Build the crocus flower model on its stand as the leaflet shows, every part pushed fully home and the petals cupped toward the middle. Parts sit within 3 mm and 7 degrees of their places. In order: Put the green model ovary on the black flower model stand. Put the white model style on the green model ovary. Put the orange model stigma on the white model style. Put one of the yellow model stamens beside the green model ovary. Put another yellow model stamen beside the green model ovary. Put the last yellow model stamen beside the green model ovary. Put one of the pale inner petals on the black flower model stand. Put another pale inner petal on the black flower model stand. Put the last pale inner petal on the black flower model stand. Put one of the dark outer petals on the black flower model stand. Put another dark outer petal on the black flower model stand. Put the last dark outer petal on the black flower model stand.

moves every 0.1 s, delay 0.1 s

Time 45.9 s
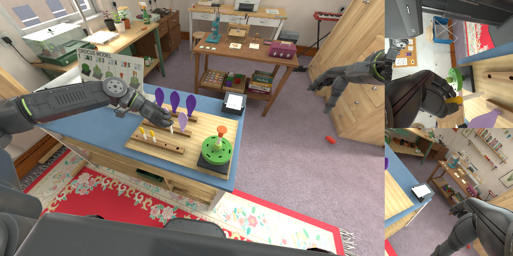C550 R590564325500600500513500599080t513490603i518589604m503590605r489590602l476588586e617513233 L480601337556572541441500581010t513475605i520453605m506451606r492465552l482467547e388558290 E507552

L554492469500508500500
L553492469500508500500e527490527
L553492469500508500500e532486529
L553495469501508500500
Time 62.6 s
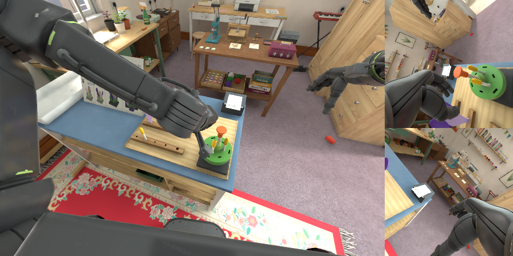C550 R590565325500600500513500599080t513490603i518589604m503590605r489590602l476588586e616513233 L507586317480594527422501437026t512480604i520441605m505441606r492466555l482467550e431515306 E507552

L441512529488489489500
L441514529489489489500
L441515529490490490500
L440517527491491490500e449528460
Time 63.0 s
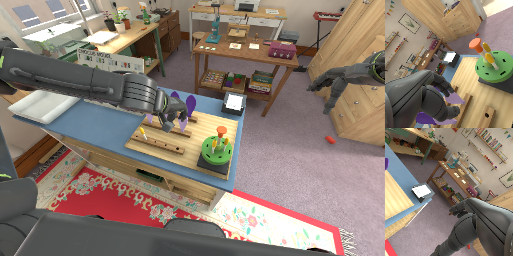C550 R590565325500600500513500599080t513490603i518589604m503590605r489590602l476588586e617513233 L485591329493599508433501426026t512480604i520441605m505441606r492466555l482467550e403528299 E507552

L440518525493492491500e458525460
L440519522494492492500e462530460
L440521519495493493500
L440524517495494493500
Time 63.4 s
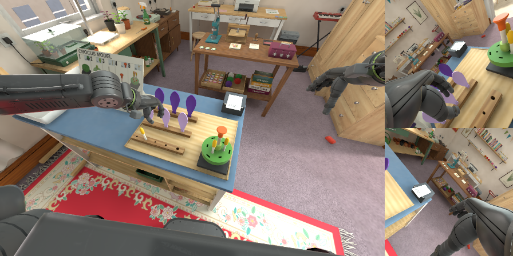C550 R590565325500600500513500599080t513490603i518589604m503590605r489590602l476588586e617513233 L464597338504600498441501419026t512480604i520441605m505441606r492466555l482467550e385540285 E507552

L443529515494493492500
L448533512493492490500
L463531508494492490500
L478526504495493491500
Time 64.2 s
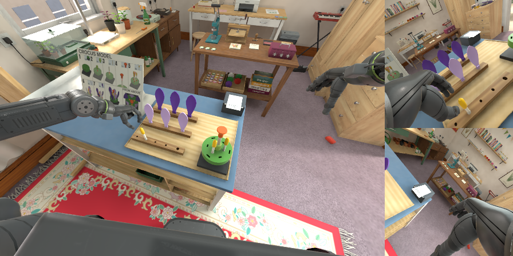C550 R590565325500600500513500599080t513490603i518589604m503590605r489590602l476588586e617513233 L441612344523597488453500412026t512480604i520441605m505441606r492466555l482467550e377552272 E507552

hold
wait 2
L502501499
hold
L502501499
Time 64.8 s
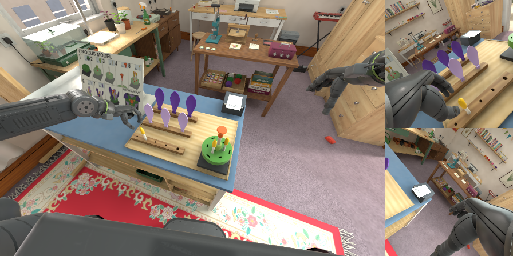C550 R590565325500600500513500599080t513490603i518589604m503590605r489590602l476588586e617513233 L442612344522597488453500412026t512480604i520441605m505441606r492466555l482467550e377552272 E507552

hold
hold
hold
L502510499
L504520498
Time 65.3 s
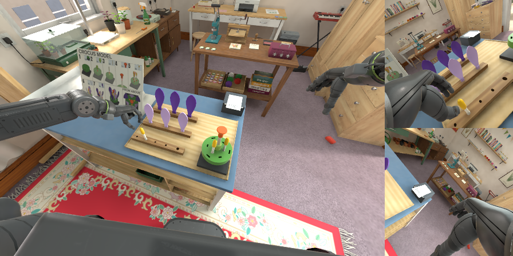C550 R590565325500600500513500599080t513490603i518589604m503590605r489590602l476588586e617513233 L442612344522597488453500412026t512480604i520441605m505441606r492466555l482467550e377552272 E507552

L506526497500500499500e501506506
L506526496t500497500i500503500m500504499
L504519497t500495500i500505500m500506499
L503511498t500495500i500505500m500506500
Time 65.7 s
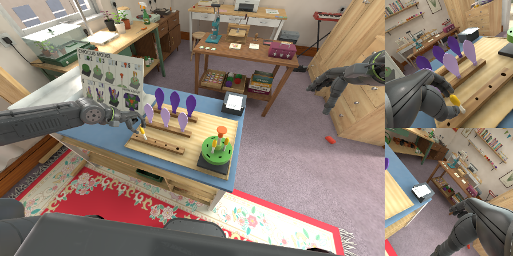C550 R590565325500600500513500599080t513490603i518589604m503590605r489590602l476588586e617513233 L444620343523596488453500412024t512479604i520443605m505443605r492466555l482467550e378554274 E507552

Lt500496500i500506500m500505500
Lt500496500i500506500m500505500
Lt500496500i500506500m500505500
Lt500496500i500506500m500505500
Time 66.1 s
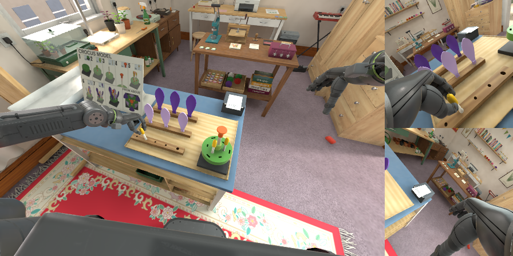C550 R590565325500600500513500599080t513490603i518589604m503590605r489590602l476588586e617513233 L444622343523596488453500412012t513474605i520450606m505449605r492466555l482467550e378554275 E507552

Lt500499500i500502500m500501500
L500499499t500495499i500502499m500501499r500500499l500500499
L500491499r500500498l500500498
L500480499t501493498i499504499m500503499
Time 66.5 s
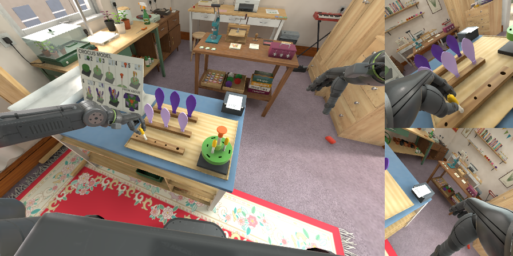C550 R590565325500600500513500599080t513490603i518589604m503590605r489590602l476588586e617513233 L444622343523596488453500412010t512474605i520452606m505451606r492466555l482467550e378554275 E507552

L500474499m500504499r499500498l500500498
L501474499
L500482499
hold
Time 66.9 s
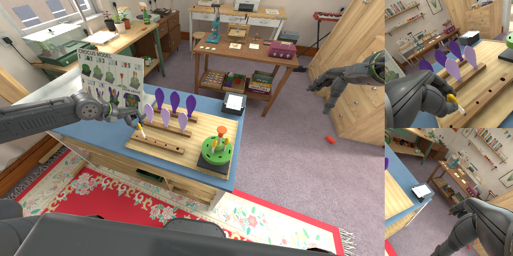C550 R590565325500600500513500599080t513490603i518589604m503590605r489590602l476588586e617513233 L444614343523597488453500412009t513473605i520452606m506451606r491466552l482467548e377553273 E507552

hold
hold
L512493498500503500500
L525485496501506500500
L542482493501508500500
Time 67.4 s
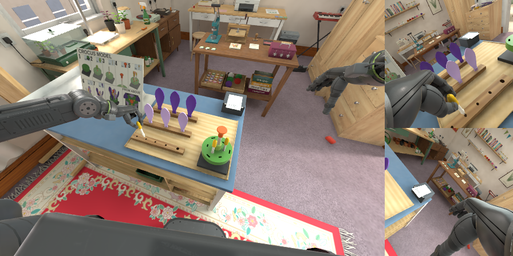C550 R590565325500600500513500599080t513490603i518589604m503590605r489590602l476588586e617513233 L444612343523596488453500412009t513473605i520452606m506451606r491466552l482467547e377553273 E507552

L554483490500509500500
L562486488500511500500e522483537
L565488488500512500500e526481540
L566489489500514500500e531482542
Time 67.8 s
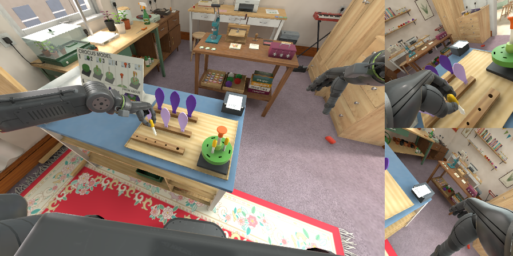C550 R590565325500600500513500599080t513490603i518589604m503590605r489590602l476588586e617513233 L462605340521597485443500418009t513473605i520452606m506451606r491466552l482467547e382550282 E507552

L566488489500516500500e536482542
L566487488501517500500e540482540
L566487488501518500500e543484538
L566487487500518499500e548486536
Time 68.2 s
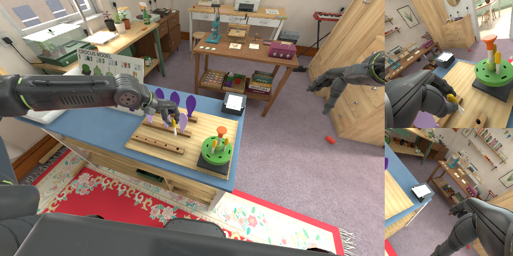C550 R590565325500600500513500599080t513490603i518589604m503590605r489590602l476588586e617513233 L483601336518597482430500428009t513473605i520452606m506451606r491466552l482467547e395544297 E507552

L565489487500518499500
L564494486500516499500
L562502486501514499500
L552510487501511499500e545499520
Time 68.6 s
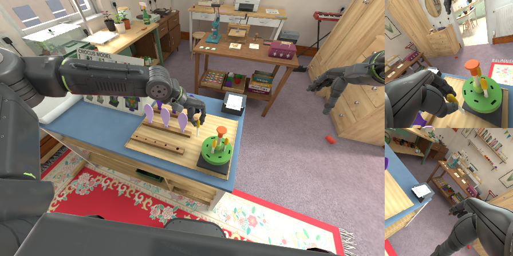C550 R590565325500600500513500599080t513490603i518589604m503590605r489590602l476588586e617513233 L509596331513597479415500448009t513473605i520452606m506451606r491466552l482467547e412541309 E507552

L539514489501507499500
L521512493
L508507497500501499500
L501502499
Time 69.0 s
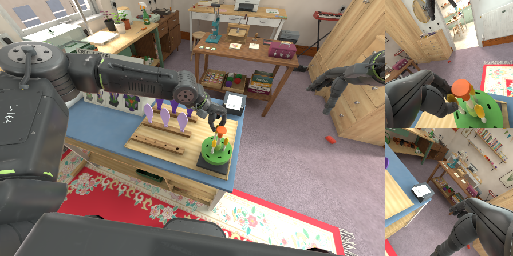C550 R590565325500600500513500599080t513490603i518589604m503590605r489590602l476588586e616513233 L524600327510597478410500457009t513473605i520452606m506451606r491466552l482467547e426542315 E507552

hold
hold
hold
hold
L498501499
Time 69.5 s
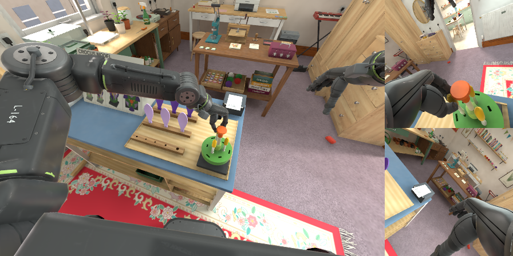C550 R590565325500600500513500599080t513490603i518589604m503590605r489590602l476588586e616513233 L525600327511597478410500457009t513473605i520452606m506451606r491466552l482467547e427542315 E507552

L497501499
hold
hold
hold
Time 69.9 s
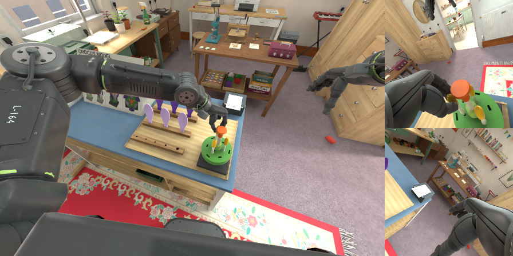C550 R590565325500600500513500599080t513490603i518589604m503590605r489590602l476588586e617513233 L524600327511597478410500457009t513473605i520452606m506451606r491466552l482467547e426542315 E507552

L499502498
L499503498
hold
L499504499
L499504499
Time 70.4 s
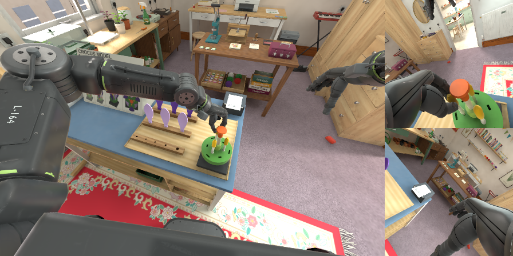C550 R590565325500600500513500599080t513490603i518589604m503590605r489590602l476588586e616513233 L524601327511597478410500457009t513473605i520452606m506451606r491466552l482467547e426542315 E507552

L499504499
L499505499
L499505499
L499504499
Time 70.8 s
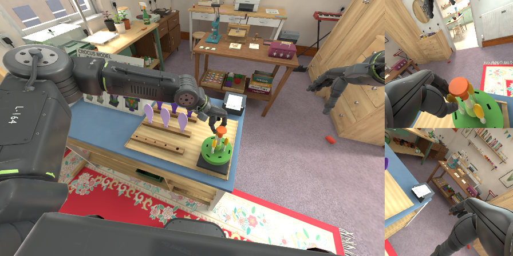C550 R590565325500600500513500599080t513490603i518589604m503590605r489590602l476588586e616513233 L524602327511597478410500457009t513473605i520452606m506451606r491466552l482467547e426543315 E507552

hold
hold
hold
L499504499
L499508499
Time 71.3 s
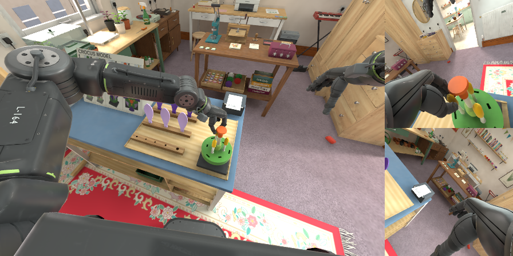C550 R590565325500600500513500599080t513490603i518589604m503590605r489590602l476588586e616513233 L524603327511597478410500457009t513473605i520452606m506451606r491466552l482467547e426544315 E507552

L499510499
L499510499
L499508499
hold
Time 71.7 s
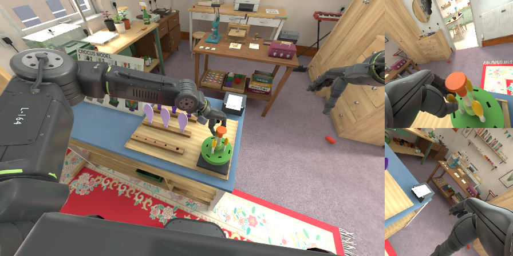C550 R590565325500600500513500599080t513490603i518589604m503590605r489590602l476588586e616513233 L524606327511597478410500457009t513473605i520452606m506451606r491466552l482467547e427545316 E507552

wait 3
L499501499t501497499i500502499m500501499
Lt499500500i500501500m500500501
Lt500501500i500499500m500499500
Lt500501500i500498500m500498500
Lt500502500i500497500m500497500
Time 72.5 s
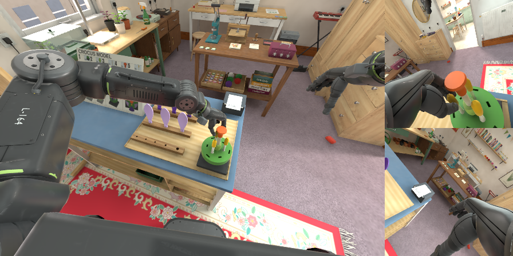C550 R590565325500600500513500599080t513490603i518589604m503590605r489590602l476588586e616513233 L524606327511597478410500457012t513475605i520451606m506450606r491466552l482467547e427545316 E507552

L499499499t500503500i500497500m500497500
L498491501t500505500i499492500m500494500r500500501l500500501
L496482504t500500499i499497500m500498500r500500502
L494474509501497501500t500499500i500498500m500498500
L491470513501493502500i500500499r500500502l501500501e495476494
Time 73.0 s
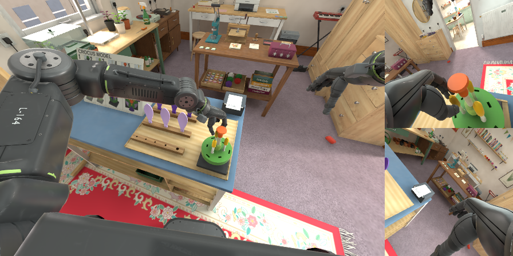C550 R590565325500600500513500599080t513490603i518589604m503590605r489590602l476588586e616513233 L524604327511597478410500457020t512478605i520446606m506446606r491466553l482467548e426544315 E507552

L487475519502488504500t500499500i500500499l501500501
L483484524503483506500l500500501
L480495527504481507500l500500501
L477503528504480507500
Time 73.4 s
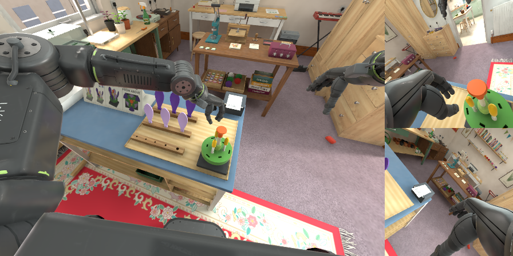C550 R590565325500600500513500599080t513490603i518589604m503590605r489590602l476588586e616513233 L520594334510598481416498446019t513476604i520445605m506445606r491466555l482467549e424537314 E507552

L473507528503480507500
L469508529502480508500
L464508531502480508500e495489495
L460510532502480508500
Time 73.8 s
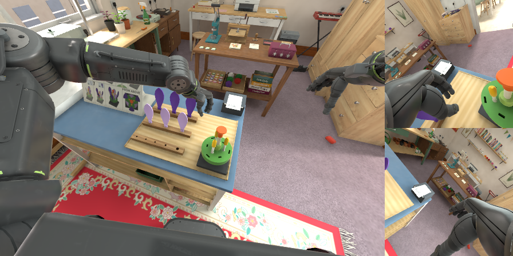C550 R590565325500600500513500599080t513490603i518589604m503590605r489590602l476588586e616513233 L511596345505599486432493427018t513476604i520445605m506445606r491466555l482467550e423534312 E507552

L459516531502480508500
L460523529501480508500
L467527521500483507500
L475525514500487505500
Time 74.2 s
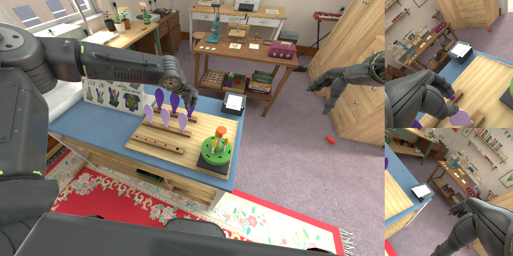C550 R590565325500600500513500599080t513490603i518589604m503590605r489590602l476588586e617513233 L499600356500599488450489414018t513476604i520445605m506445606r491466555l482467550e421534311 E507552

L486517506
L493509502501497502500
hold
hold
